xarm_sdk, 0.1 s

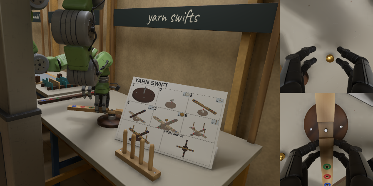R 304 -33 69, 0 -1 -100, -80 -60 0, 29, tips 18 -22 146, 18 23 146, -18 23 146, -18 -22 146. L 384 176 82, 0 0 -100, 86 51 0, 55, tips 19 36 146, 18 -35 147, -18 -36 147, -18 36 147. Base. Camera -395 -846 470, 75 61 -27, 64 -76 7
right.set_servo_cartesian([303.8, -32.8, 68.8, 179.9, -0.5, -53.5])
right.set_gripper_position(196)
right.move_thumb(18.4, -22.2, 145.5)
right.move_index(18.4, 23.0, 146.0)
right.move_middle(-18.4, 22.9, 145.9)
right.move_ring(-18.4, -22.2, 145.7)
left.set_servo_cartesian([384.2, 176.5, 81.5, -179.9, 0.0, 120.8])
left.set_gripper_position(372)
left.move_thumb(18.7, 35.7, 146.3)
left.move_index(18.4, -35.5, 146.7)
left.move_middle(-18.4, -35.7, 146.7)
left.move_ring(-18.4, 35.8, 146.7)
base.move(0.0, 0.0, 0.0)

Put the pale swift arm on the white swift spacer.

right.set_servo_cartesian([303.7, -32.9, 63.4, 179.9, -0.5, -53.6])
right.set_gripper_position(95)
right.move_thumb(18.4, 7.4, 131.2)
right.move_index(18.4, -18.7, 123.3)
right.move_middle(-18.4, -18.7, 123.4)
right.move_ring(-18.4, 18.8, 123.0)
left.set_servo_cartesian([384.1, 176.4, 81.5, -179.9, 0.0, 120.8])
left.set_gripper_position(376)
left.move_thumb(18.4, 36.3, 146.2)
left.move_index(18.4, -36.5, 146.6)
left.move_middle(-18.4, -36.6, 146.7)
left.move_ring(-18.4, 35.4, 146.6)
base.move(-0.2, 0.1, 0.0)
